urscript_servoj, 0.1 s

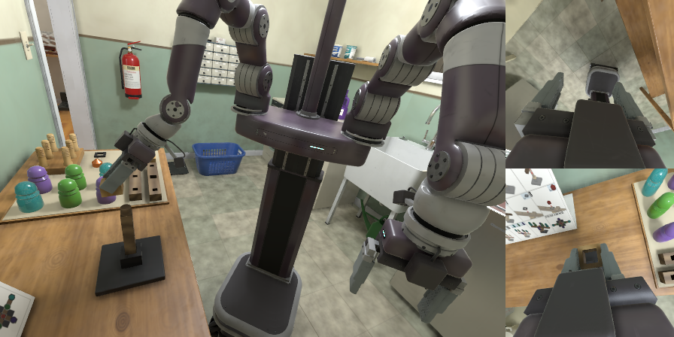R joints 10 26 35 103 46 -28 -12, 500 -341 1036, 49 -43 -76, -71 -70 -7, 41. L joints 8 45 6 89 0 39 -8, 515 251 1039, 0 0 -100, 0 -100 0, 94. Torso joints 843. Base. Camera 831 86 1351, -86 -25 -45, -35 92 15
servoj([0.1728, 0.4486, 0.6090, 1.8008, 0.8055, -0.4837, -0.2127]) # right
rq_move(144) # right
servoj([0.1368, 0.7890, 0.1078, 1.5574, -0.0007, 0.6869, -0.1363]) # left
rq_move(0) # left
set_torso([0.843])
set_base([0.000, 0.000, 0.0000])

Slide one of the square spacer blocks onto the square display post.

servoj([0.0665, 0.4939, 0.5647, 1.7938, 0.9468, -0.4959, -0.2558]) # right
rq_move(172) # right
